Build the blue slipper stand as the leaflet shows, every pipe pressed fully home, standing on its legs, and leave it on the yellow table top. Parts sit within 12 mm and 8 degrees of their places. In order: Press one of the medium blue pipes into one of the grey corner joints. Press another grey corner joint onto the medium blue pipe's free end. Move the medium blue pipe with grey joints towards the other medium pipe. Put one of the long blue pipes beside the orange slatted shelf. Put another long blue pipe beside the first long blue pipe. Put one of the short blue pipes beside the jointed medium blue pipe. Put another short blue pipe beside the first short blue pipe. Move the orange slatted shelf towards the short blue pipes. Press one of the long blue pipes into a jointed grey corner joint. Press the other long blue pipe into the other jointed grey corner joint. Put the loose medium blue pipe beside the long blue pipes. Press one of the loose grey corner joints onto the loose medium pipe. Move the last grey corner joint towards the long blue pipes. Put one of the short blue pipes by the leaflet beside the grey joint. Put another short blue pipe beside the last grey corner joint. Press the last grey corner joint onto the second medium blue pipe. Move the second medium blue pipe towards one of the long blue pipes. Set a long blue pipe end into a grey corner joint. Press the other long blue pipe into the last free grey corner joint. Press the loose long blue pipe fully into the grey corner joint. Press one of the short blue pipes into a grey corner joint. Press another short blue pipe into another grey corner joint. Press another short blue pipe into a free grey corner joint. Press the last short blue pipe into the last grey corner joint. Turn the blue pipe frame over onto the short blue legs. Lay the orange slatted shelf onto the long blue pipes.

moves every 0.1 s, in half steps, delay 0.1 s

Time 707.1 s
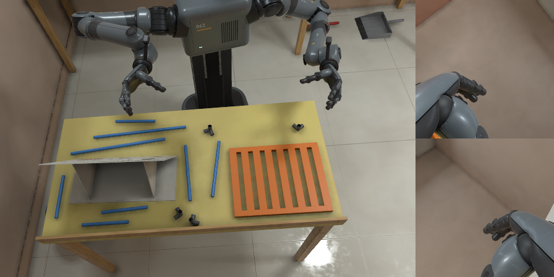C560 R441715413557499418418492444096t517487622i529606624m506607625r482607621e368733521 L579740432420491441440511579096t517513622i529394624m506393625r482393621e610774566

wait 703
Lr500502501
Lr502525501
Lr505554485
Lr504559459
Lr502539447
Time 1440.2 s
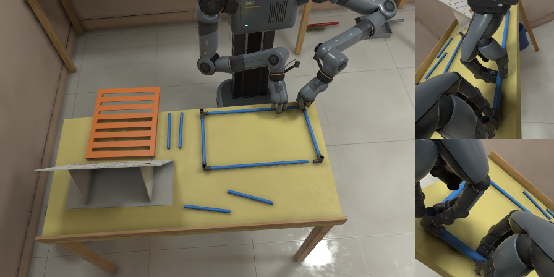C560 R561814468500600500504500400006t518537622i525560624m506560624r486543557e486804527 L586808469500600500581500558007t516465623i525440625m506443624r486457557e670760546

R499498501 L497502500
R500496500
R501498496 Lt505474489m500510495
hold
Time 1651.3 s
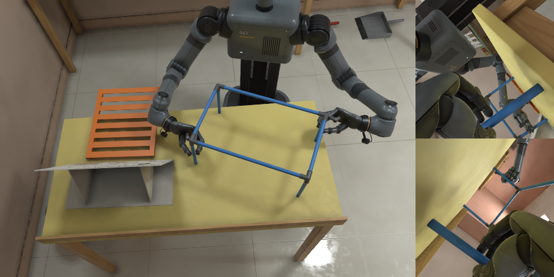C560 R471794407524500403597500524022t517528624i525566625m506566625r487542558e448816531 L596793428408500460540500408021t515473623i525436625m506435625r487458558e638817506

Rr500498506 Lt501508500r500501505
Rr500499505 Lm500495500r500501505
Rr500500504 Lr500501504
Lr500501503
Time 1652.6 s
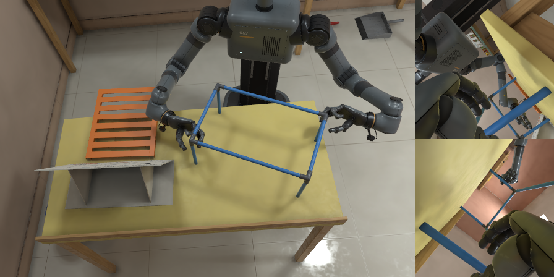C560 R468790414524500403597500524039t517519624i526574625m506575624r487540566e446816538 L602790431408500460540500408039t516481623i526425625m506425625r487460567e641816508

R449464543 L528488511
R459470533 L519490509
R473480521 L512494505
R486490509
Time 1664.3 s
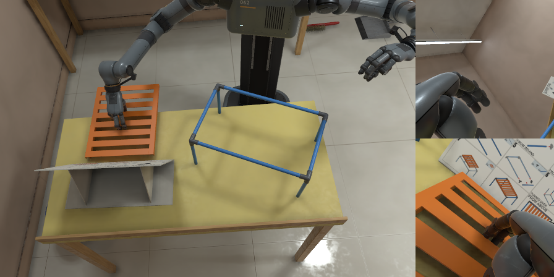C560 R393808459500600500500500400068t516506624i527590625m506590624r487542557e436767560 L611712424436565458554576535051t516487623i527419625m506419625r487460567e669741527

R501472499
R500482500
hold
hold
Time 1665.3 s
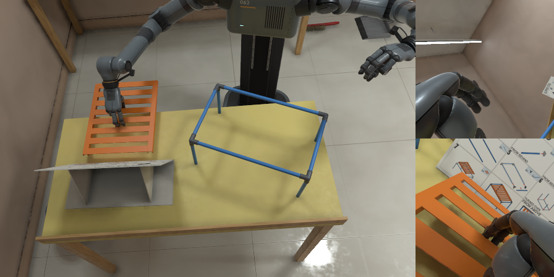C560 R393803459500600500500500400068t516506624i527590625m506590624r486543556e435766560 L611712424436565458554576535051t516487623i527419625m506419625r487460567e669741527

R511450499500492500500
R517434499500490500500
R521420497500488500500
R521412497500488500500
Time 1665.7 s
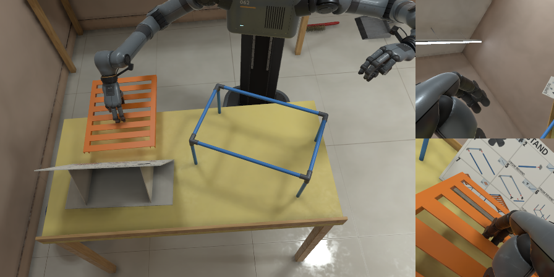C560 R396791459500600500506500400068t516506624i527590625m506590624r486543556e432762560 L611712424436565458554576535051t516487623i527419625m506419625r487460567e668741527

R521410497500488500500
R521410497500486500500
R521410497500486500500
R524414497499486499500
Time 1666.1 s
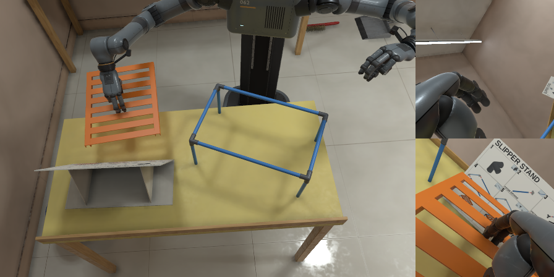C560 R400772458499600499516500401068t516506624i527590625m506590624r486543556e428756557 L611712424436565458554576535051t516487623i527419625m506419625r487460567e668741527

R528420496499486499500
R538434491500484500500
R549448487500482500500
R563468484499478499500
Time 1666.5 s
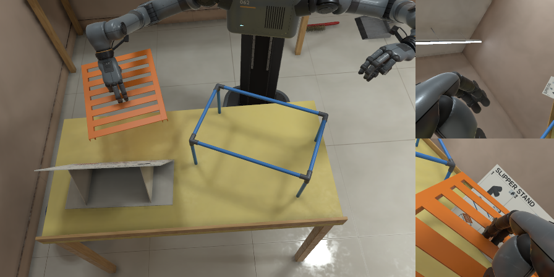C560 R407757457499600499527499404068t516506624i527590625m506590624r486543556e424751553 L611712424436565458554576535051t516487623i527419625m506419625r487460567e668741527

R574482480499476499500
R581492476499476499500
R585498474500474500500
R586500475499474499500
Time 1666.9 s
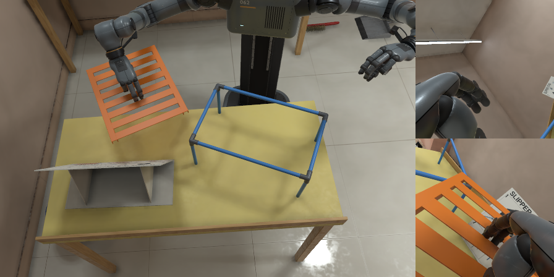C560 R424754452500600498544498410068t516506624i527590625m506590624r486543556e424751548 L611712424436565458554576535051t516487623i527419625m506419625r487460567e669741527

R586500475499474499500
R586500475499474499500
R586500475499472499500
R588500477499472499500
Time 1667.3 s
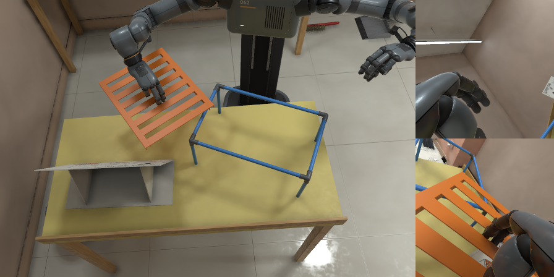C560 R442754447501600498561498421068t516506624i527590625m506590624r486543556e424751541 L611712424436565458554576535051t516487623i527419625m506419625r487460567e669741527

R588500477499474499500
R586500475497474500500
R588500474497474500500
R586500475497474497500
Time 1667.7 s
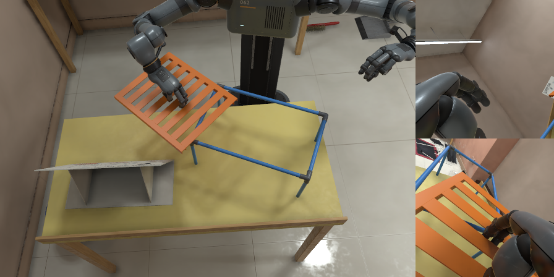C560 R461755441501600497576498435068t516506624i527590625m506590624r486543556e425750531 L611712424436565458554576535051t516487623i527419625m506419625r487460567e669741527

R586500475497474497500
R585500477499474499500
R581500478499476499500
R570500482499478499500
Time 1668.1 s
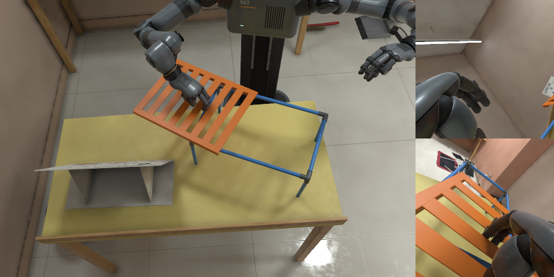C560 R480755436502600497587497451068t516506624i527590625m506590624r486543556e428751518 L611712424436565458554576535051t516487623i527419625m506419625r487460567e669741527

R557500484499482499500
R538498488499488499500
R521498495499494499500
R508498500
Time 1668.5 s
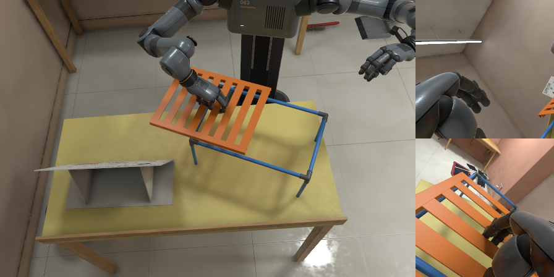C560 R490756433503600497592496461068t516506624i527590625m506590624r486543556e431751511 L611713424436565458554576535051t516487623i527419625m506419625r487460567e669741527

hold
hold
R508498497
R521500492t504533496
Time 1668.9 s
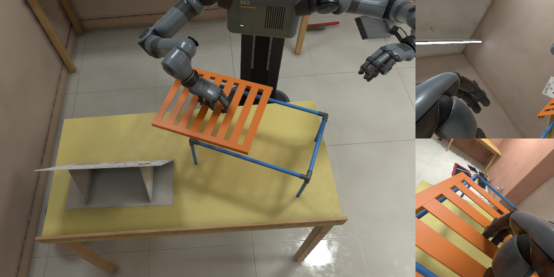C560 R491756433503600497592496461068t516506624i527590625m506590624r486543556e432751511 L611712424436565458554576535051t516487623i527419625m506419625r487460567e668741527

R537502485
R550504480
R557506476
R561506474500500500500
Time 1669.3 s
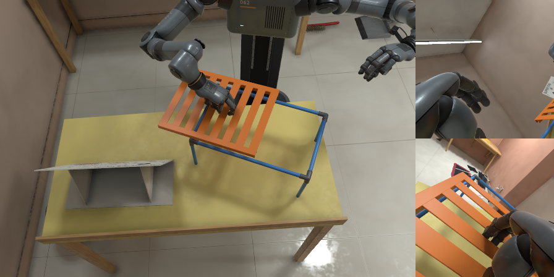C560 R500757429503600497592496461068t517506624i527590625m506590624r486543556e436751504 L611712424436565458554576535051t516487623i527419625m506419625r487460567e668741527

R562504475
R560504475
R560504475
R560506475501500499500
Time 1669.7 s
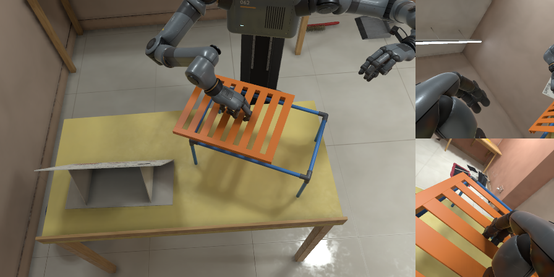C560 R513759423502600497592497461068t517506624i527590625m506590624r486543556e443751495 L611712424436565458554576535051t516487623i527419625m506419625r487460567e669741527

R558506477
R554506479
R546506482
R536506487
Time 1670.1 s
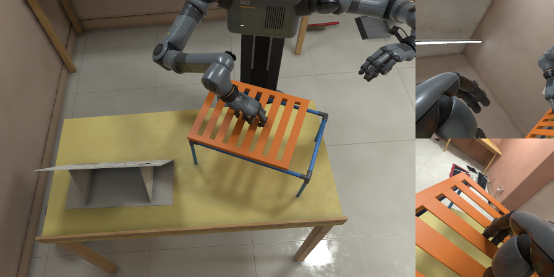C560 R525760418503600498592497461068t517506624i527590625m506590624r486543556e450750488 L611712424436565458554576535051t516487623i527419625m506419625r487460567e669741527

R528506490
R524506492
R517504493
R511500497
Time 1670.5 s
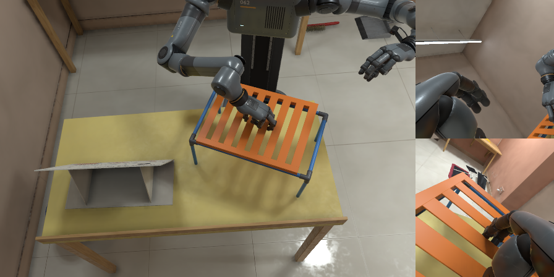C560 R531762416503600498592497461068t517506624i527590625m506590624r486543556e454750486 L611712424436565458554576535051t516487623i527419625m506419625r487460567e669741527

hold
Rt502533496
hold
R500498500
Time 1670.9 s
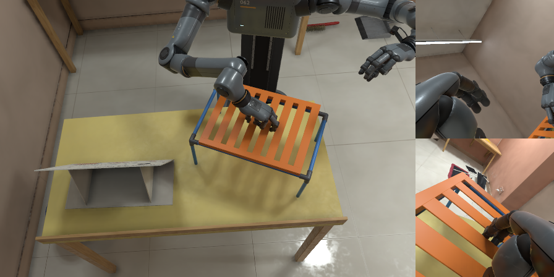C560 R532762416503600498592496461068t517506624i527590625m506590624r486543556e454750486 L611712424436565458554576535051t516487623i527419625m506419625r487460567e669741527

hold
R500500500
R499504501
R500508503
R500510503499498501500
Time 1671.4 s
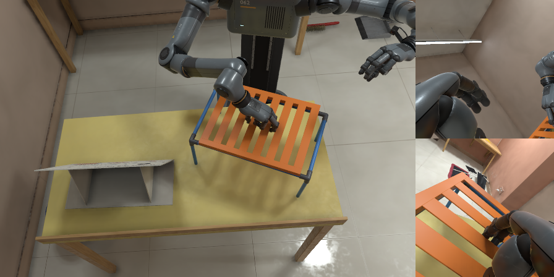C560 R532764416503600498592496461068t517506624i527590625m506590624r486543556e454751486 L611712424436564458554576535051t516487623i527419625m506419625r487460567e668741527

R500506503
R500504503
R500504500
R500504500
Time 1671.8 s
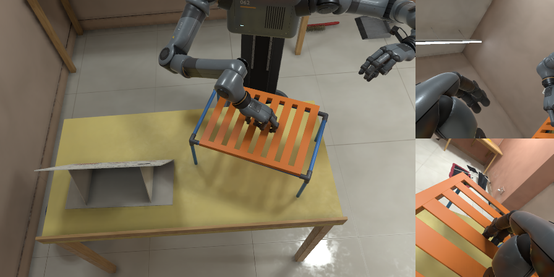C560 R532765416502600497592497462068t517506624i527590625m506590624r486543556e454752487 L611712424436564458554576535051t516487623i527419625m506419625r487460567e668741527

R500504503
R502504504
R500502500
R499502499
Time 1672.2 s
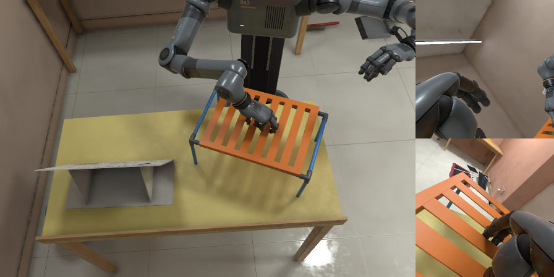C560 R532766416502600497592497462068t517506624i527590625m506590624r486543556e454752487 L611712424436564458554576535051t516487623i527419625m506419625r487460567e669741527

R499504499
R500508500
R500508503
R500508503
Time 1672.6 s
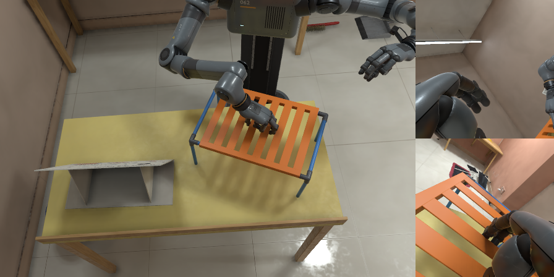C560 R532768416502600497592497462068t517506624i527590625m506590624r486543556e454753487 L611712424436565458554576535051t516487623i527419625m506419625r487460567e669741527

R500506500
R500506500
hold
hold
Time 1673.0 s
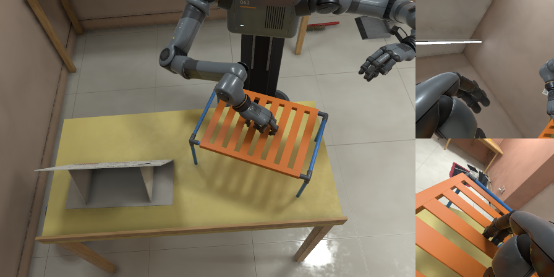C560 R532769416502600497592497462067t517506624i527590625m506590624r486543556e454753488 L611712424436564458554576535051t516487623i527419625m506419625r487460567e669741527

hold
Rt501524498i500487500m500486498
R500498500t500508500i500496500m500495500
Rt500499500i500501500m500501500
R500496500t500499500i500501500m500501500
Rt500499500i500502500m500502500
R500492500t500499500i500502500m500502500
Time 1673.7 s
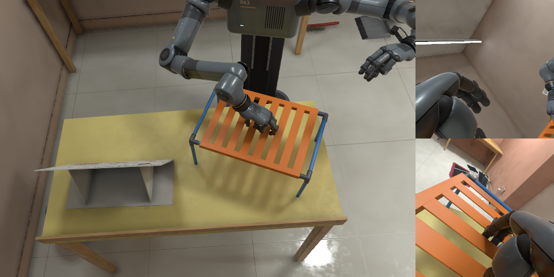C560 R532769416502600497592497462072t517503624i528592625m506592625r486543556e454753488 L611712424436564458554576535051t516487623i527419625m506419625r487460567e668741527

R500484500t500495500i500504500m500505500r500499502
R499476501t500494500i500504500r500499505
R499466501t500496500i500502500m500502500r500498506
R499454501t500499500i500499500m500499500r500498506
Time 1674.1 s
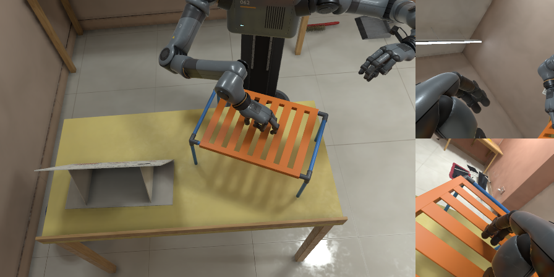C560 R532765416502600497592497462082t516498624i528596625m506596625r487542560e454751486 L611712424436564458554576535051t516487623i527419625m506419625r487460567e668741527

R489446503497502497500t500501500r500499505
R474442509495506493500r500500504
R446448516491512486500
R421454523486516482500
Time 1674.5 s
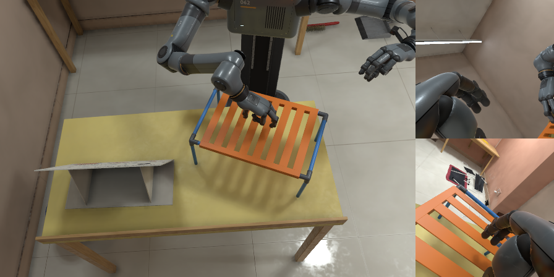C560 R528753417506600494591492460080t516499624i528595625m506595625r487540566e449749489 L611713424436564458554576535051t516487623i527419625m506419625r487460567e669741527

R402460528482518478500
R400462531480520477500e448536588
R400462531483520477500e458538592
R400464528483520477500e468534590
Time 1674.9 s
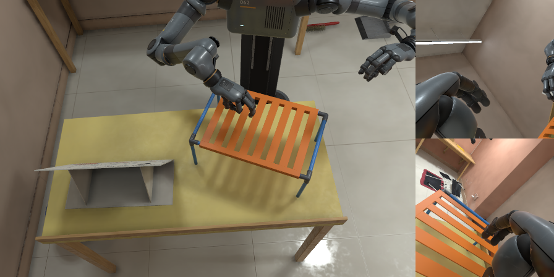C560 R509744423520596479582471450080t516499624i528595625m506595625r487540566e437757507 L611712424436564458554576535051t516487623i527419625m506419625r487460567e668741527

R400464528482520476500e478534590
R400464531480520477500e488534586
R400464531482520478500e499534579
R398464530483520477500e508536569
